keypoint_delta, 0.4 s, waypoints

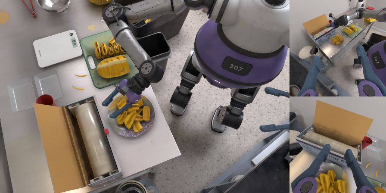R -118 892 327, -72 49 -49, -54 5 84, 42. L 362 686 252, -79 54 28, 23 -16 96, 100. Camera 1902, 1 92 39, 100 -1 0

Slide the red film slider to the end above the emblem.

R504519419478523540500517551 L500500500501500499500500500
